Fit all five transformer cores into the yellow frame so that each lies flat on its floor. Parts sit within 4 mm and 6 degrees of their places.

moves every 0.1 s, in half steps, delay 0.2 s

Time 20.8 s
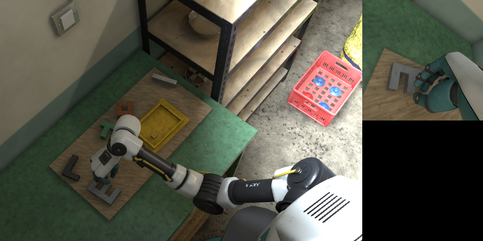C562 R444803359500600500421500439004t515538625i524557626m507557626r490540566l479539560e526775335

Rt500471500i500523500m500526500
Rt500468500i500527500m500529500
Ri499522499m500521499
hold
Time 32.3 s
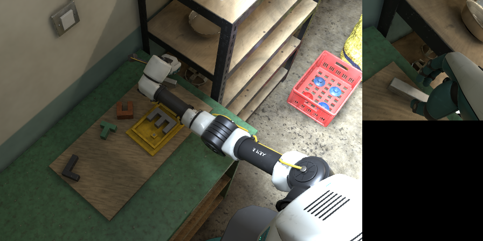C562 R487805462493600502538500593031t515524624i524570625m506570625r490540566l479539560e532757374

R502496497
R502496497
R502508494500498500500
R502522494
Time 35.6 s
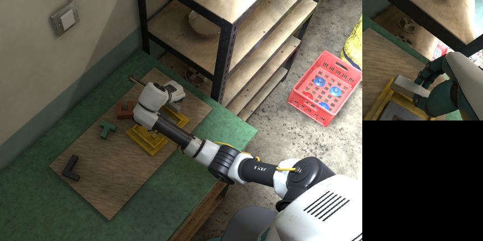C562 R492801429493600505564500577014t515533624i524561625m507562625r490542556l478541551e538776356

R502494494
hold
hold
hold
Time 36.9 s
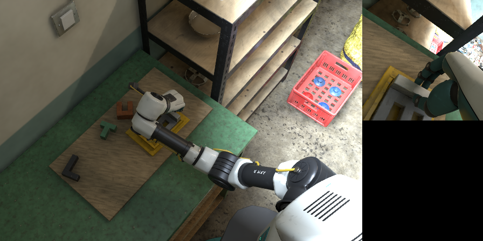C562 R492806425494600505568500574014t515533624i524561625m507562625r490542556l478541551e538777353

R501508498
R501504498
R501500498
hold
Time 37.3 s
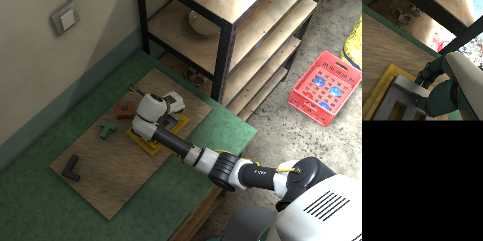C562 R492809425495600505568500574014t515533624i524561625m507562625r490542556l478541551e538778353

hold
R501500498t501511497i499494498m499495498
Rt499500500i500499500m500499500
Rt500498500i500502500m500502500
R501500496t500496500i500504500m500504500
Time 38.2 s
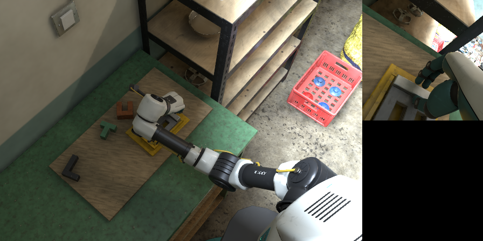C562 R492809425494600505568500574020t515531624i524566626m507566625r490542556l478541551e538778353

R501494496
R501484496t500496501
R499472497t500497500
R501464498t500499500r500499502l500499502
R502468497r500498506l500498505
R502480497r500500505l500499504
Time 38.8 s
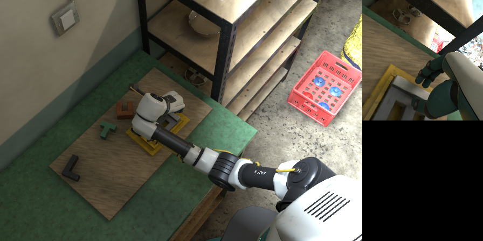C562 R492807425494600505568500574024t515527624i524566626m507566625r490542556l478541551e538777353

Rr500500503
Rr500500502l500500502
Rr500500502
Rr500500502 B500500501
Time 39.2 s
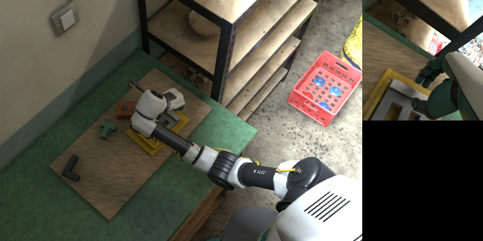C562 R492803425495600505568500574024t515527624i524566626m507566625r490541562l478540556e537777354

Rr500500502l501500502 B500500510
Rr500500502 B500500527
B500500544
Rr500499501l500499501 B500500555
Rr500499501 B500500560
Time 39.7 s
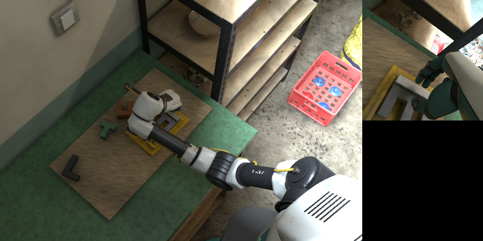C562 R487803422494600505565500576024t515527624i524566626m507566625r490541565l479540559e535777353

B500500557
B500500547
B500500532
hold
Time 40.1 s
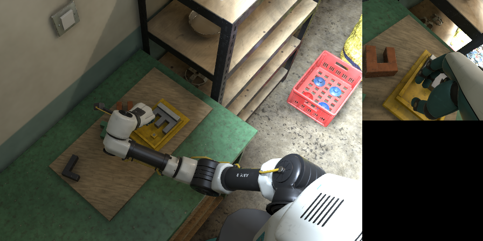C562 R463803407494600504551500586024t515527624i524566626m507566625r490540566l478539560e522777347

hold
hold
hold
R500496497
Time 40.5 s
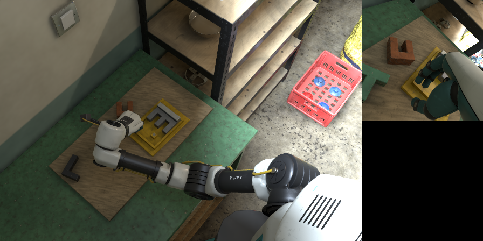C562 R456803401493600504546500589024t515527624i524566626m507566625r490540566l478539560e519777345

hold
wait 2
Rt500497500i500504500m500504500
R499496496500498500500
R488496489500488500500
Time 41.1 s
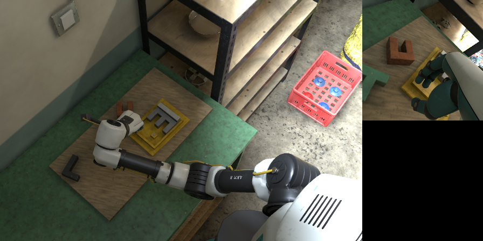C562 R456803401493600504546500589024t515527624i524566626m507566625r490540566l478539560e519777345

R473496481500474500500
R454496471500454497500
R440496462500440497500
R429496455500432497500
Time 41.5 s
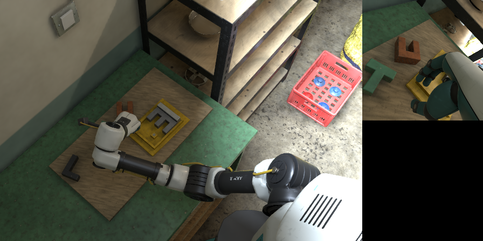C562 R452803399493600503535500594031t515524624i524570626m507570625r490540566l478539560e518777344

R427496455500430497500
R425496454500428497500
R427496455500430500500
R427498455502428499500
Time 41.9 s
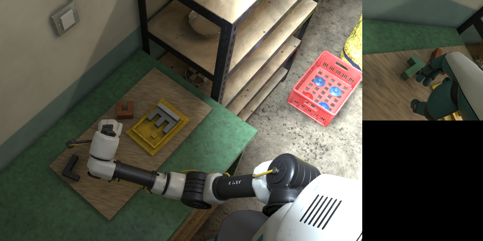C562 R438803391496600500488500599031t515524624i524570626m507570625r490540566l478539560e516776338

R427498455502428499500
R425496454502428499500
R428498454502430499500
R429506455502432499500
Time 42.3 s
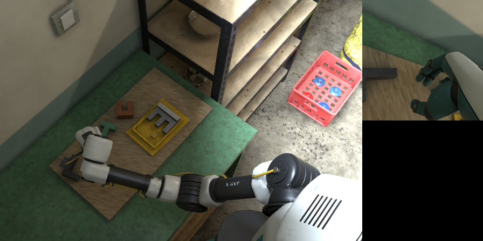C562 R423803382498600499442500581031t515524624i524570626m507570625r490540566l478539560e512774335

R435512458502436499500
R451514468501452502500
R468510478501468502500
R487506488
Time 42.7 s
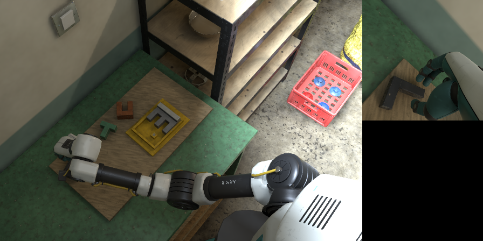C562 R409805373501600500412501547031t515524624i524570626m507570625r490540566l478539560e506768335

R498498494498494501500
hold
hold
hold
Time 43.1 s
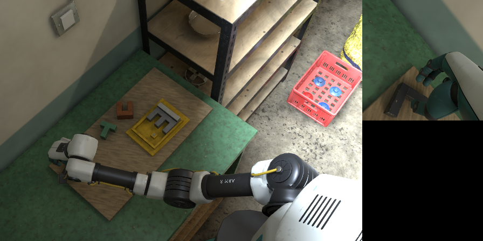C562 R406807371500600500407500538031t515524624i524570626m507570625r490540566l478539560e504765336

R502510499
R502524499
R502528499
R502522499t500507500i500493500m500494500
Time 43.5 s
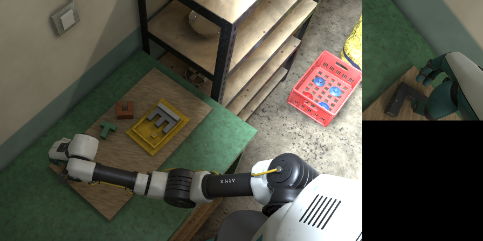C562 R406808371500600500407500538031t515524624i524570626m507570625r490540566l478539560e504765336

R503514497t500513500i500487500m500488500
R502508496m500488500
R502502496t501506499i499497499m500498499r500500499
Rt502513495i498495497m499497497r500500497l501501498
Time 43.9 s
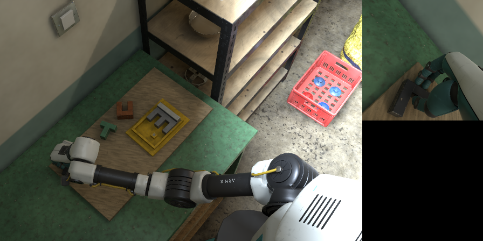C562 R406813372500600500407500538016t514531625i524562626m507562626r490540566l478539560e504765336

Rt503521492i498492496m499494496
Ri499490496m499492496r500500497l501501497
Rt503520493i499489497m500491497r500500497
Rr500500497l500500498
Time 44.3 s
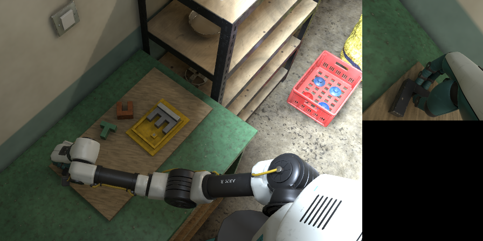C562 R406813371500600500407500538014t514533624i523562625m506562625r490540563l479540558e504765336

Rr500500497l500500498
Rr500500497l500500498
hold
Rr500501498l500501498
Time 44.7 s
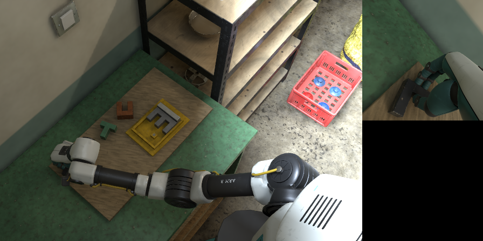C562 R406813372500600500407500538014t515533624i524561625m507561625r490540560l479540555e504765336

hold
R503486497
R507470499502498499500r500501498l500501498
R522448507503488500500
R544432517501476502500
R579442530498462501500t502521492m499491496r499502499
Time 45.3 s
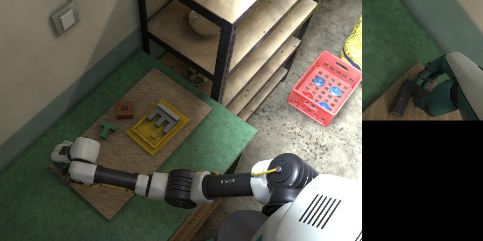C562 R406812371501600500407501537014t515533624i524561626m507562625r490541557l478541552e504766336

R605462539500448500500
R620480544500440500500
R622488546499438498500
R623492544499436498500
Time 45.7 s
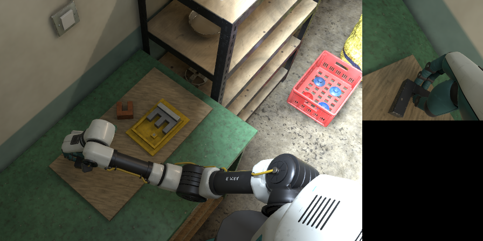C562 R420803377500600501401500514014t515533624i524561626m507562625r490543555l478542551e516774345

R623492544499436498500
R622492543499436498500
R622492543499438498500
R619498543499440498500
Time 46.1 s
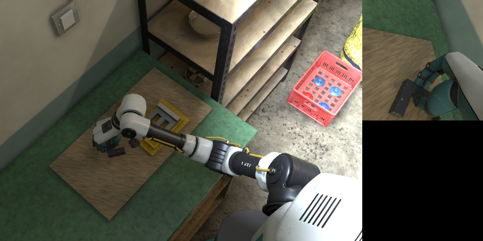C562 R445802387500600501404500471014t514533624i524561626m507562625r490543555l478542551e538777367

R609502540499444498500
R582502530497458500500
R554500519497472500500
R525498507
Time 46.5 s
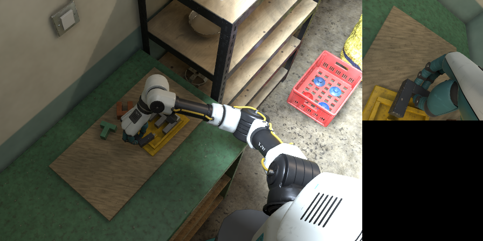C562 R465803395500600501421501438014t514533624i524561626m507562625r490543555l478542551e559765388

R508496501500496500500
hold
hold
R501496502500502497500
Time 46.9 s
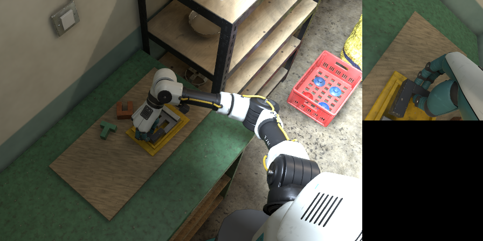C562 R475804399500600500433500426014t514533624i524561626m507562625r490543555l478542551e564759392

R501500502500504497500
R501500502
R502500499499502498500
R502504499
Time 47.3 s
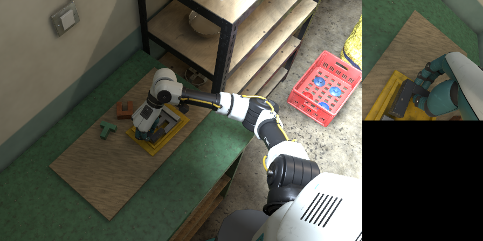C562 R475805399501600500432500427014t514533624i524561626m507562625r490543555l478542551e564760392

R500508497
R502506499
R502502499
R503504500
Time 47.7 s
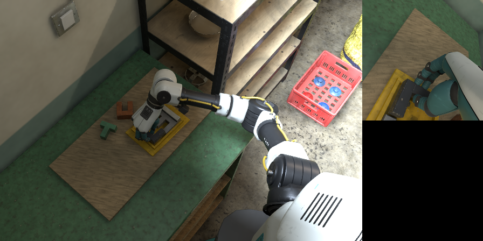C562 R475807399501600499431500427014t514533624i524561626m507562625r490543555l478542551e563761391

R503508497
R502510496
R500508497
R500506497
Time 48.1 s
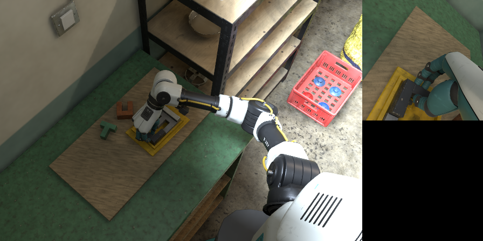C562 R475809400501600499432500427014t514533624i524561626m507562625r490543555l478542551e563762391

R500502497
hold
hold
R500502497t501510497i499495498m500495498
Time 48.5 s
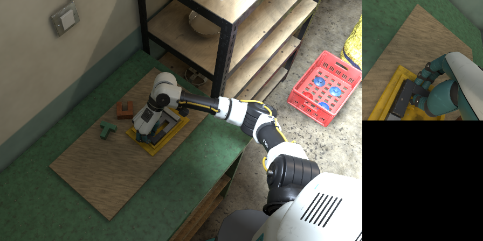C562 R475811400501600499431500427014t514533624i524561626m507562625r490543555l478542551e563763390

Rt501500500i500500501m500499500
Rt500498500i500502500m500502500
Rt500496500i500504500m500504500
Rt500496500
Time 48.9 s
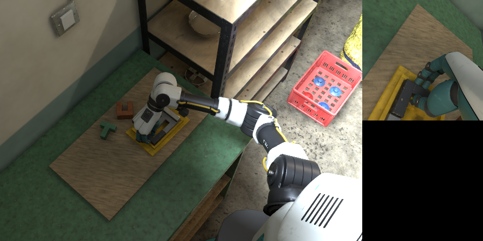C562 R475811399501600499431500427015t514532624i524562626m507562625r490543555l478542551e563763389

hold
Rt500496501
Rt500496501
R502494499t500495501
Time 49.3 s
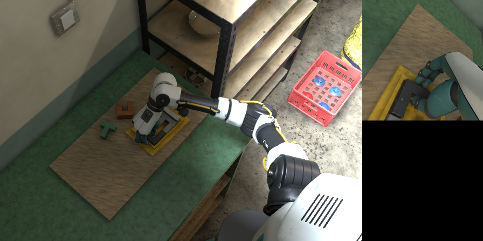C562 R475811399501600499431500427021t514531623i524566626m507566625r490543555l478542551e562763389

R502482499
R502470499t500486500i500512500m500511500r500499502l500499501
R502460496t501477500i500523500m500523500r500498506l501498505
R497466503500504500500i499521499r500498504l500498504
R488480510500510500500r500499507l501498504
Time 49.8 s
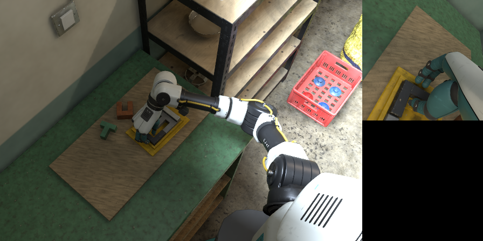C562 R475808400501600499432500427030t514524624i524569626m507569625r490543556l478542551e563762391

R472492532501524502500m499504500r500499505l501499504
R454496551501540502500i500501500r500499505l501500504
R441498567501552502500r500500502l500500502
R434498576501558502500l500500501
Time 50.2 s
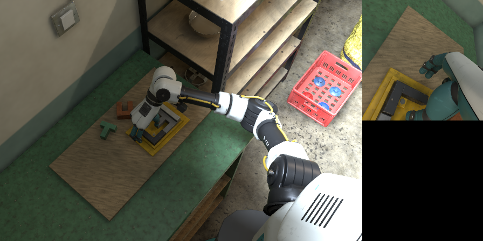C562 R473804402501600499426500433070t515504624i523590625m507589625r490541564l479539557e562760392

R432496577503560500500
R435496572503558500500
R446496560503548500500
R463496543504534502500
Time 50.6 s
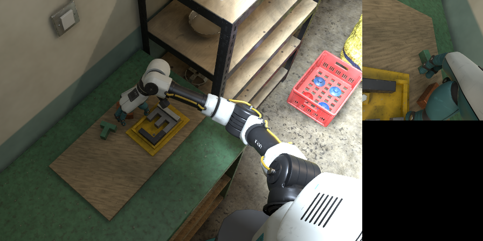C562 R460804418500600499406500466071t515504624i524590625m506590626r490540566l478539559e549763387

R480494523504520502500
R494496508
hold
R503496497500502500500
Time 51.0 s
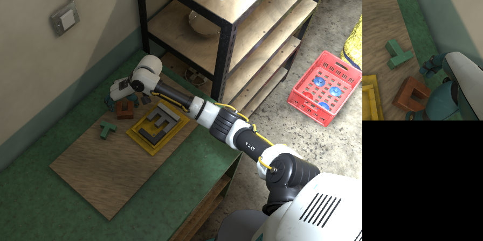C562 R451804427500600500400500491071t515504624i524590625m506590626r490540566l478539559e539763384

hold
R502496496500500500500
R502498496
R502510496
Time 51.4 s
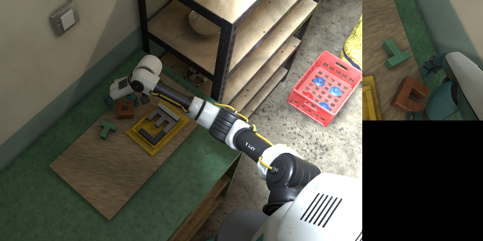C562 R451804427500600500400500492071t515504624i524590625m506590626r490540566l478539559e539763384

R503520497
R503524497
R502522496t500506500i500494500m500494500
R502516496t500512500i500488500m500488500
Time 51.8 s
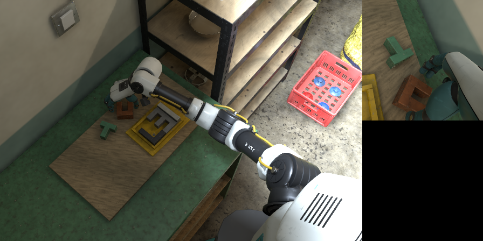C562 R451807427500600500400500492071t515504624i524590625m506590626r490540566l478539559e538763383

R502508496t500512500i500488500m500488500
Rt500511500i500488500m500488500
Rt500505500i500499500m500498499
Rt501515499i499495500m500495498r500500498l501501498
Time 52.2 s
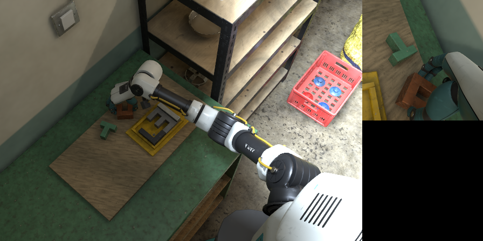C562 R451811427500600500400500492055t515511625i524580626m506580626r490540566l478539559e538764382

Rt501525496i499491498m500490496r500500497
Rt502525496i499489498m500489497r500500497l501500497
Rt502526495i499486498m500486497r500500497l500500498
Rr500500497l500500498
Rr500500497l500501498
Rr500500497l501501498
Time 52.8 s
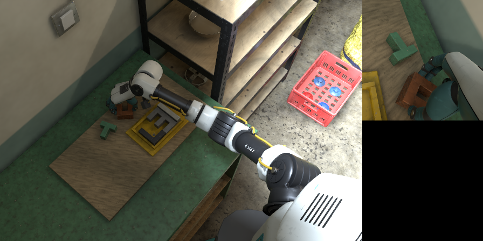C562 R451811427500600500400500492053t515513624i524581625m506581625r490540562l479539556e538764382

hold
R503490497500502500500r500501497l500501498
R503478497
R509458495501506502500
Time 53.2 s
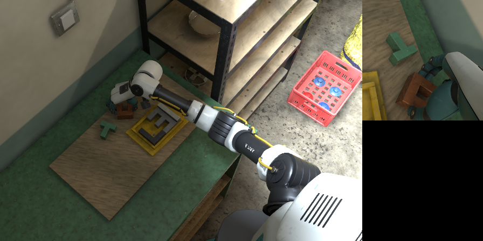C562 R451811427500600500400500492053t515513624i524581625m506581625r490540559l479540553e538764382

R521434487501516502500r500501499l500501499
R543430476502532499500
R563450466500548500500
R575474459500558500500r499501499
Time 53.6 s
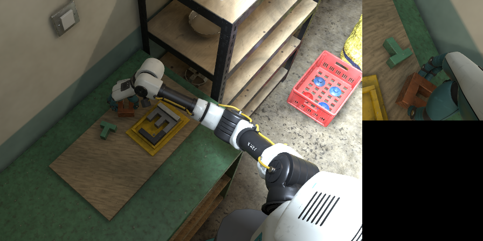C562 R454803426500600500400500501053t515512624i524581625m506581625r490542557l478542552e543765384

R580486455498562501500
R577492454498562501500
R571498457498560501500
R559502465500552500500
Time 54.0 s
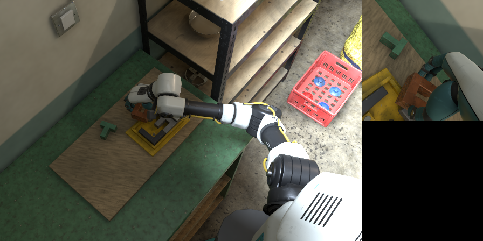C562 R469799419500600500408500540053t515512624i524581625m506581625r490543556l478542551e567764389

R540500476500536500500
R522500486500520500500
R509496495500508500500
hold
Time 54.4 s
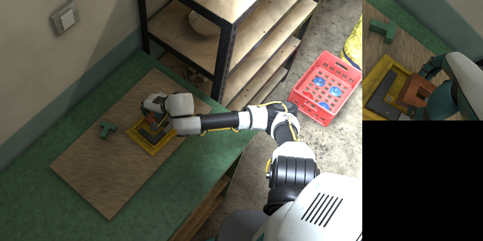C562 R480801413499600500425499566053t516512624i524581625m506581625r489543556l478542551e580761390

hold
hold
hold
hold
